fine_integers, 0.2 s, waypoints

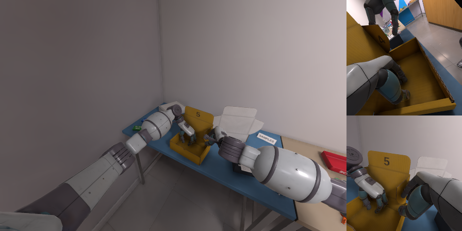R 707 -47 1031, 37 37 -85, 92 -29 27, 27, tips 21 34 153, 30 80 154, 6 82 154. L 783 93 903, 0 2 -100, 17 98 2, 26, tips 21 -34 153, 30 -80 154, 6 -82 154. Base. Head 15 33. Camera 141 22 1547, 81 22 -54, 26 -97 0
70709,-4691,103087,-23285,-18289,-8249,2667,2122,3393,15305,2996,7957,15440,583,8244,15444,78266,9255,90292,-2710,-31287,-266,2632,2118,-3409,15330,3000,-8007,15382,592,-8154,15380,0,0,0,2604,5748

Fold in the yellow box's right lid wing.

71881,-3777,103352,-22911,-17875,-9060,2760,2110,3468,15355,3033,8115,15391,582,8227,15436,78289,9280,89596,-2696,-31250,-185,2646,2093,-3528,15292,2978,-8120,15457,595,-8167,15382,2,-2,-1,2606,5749
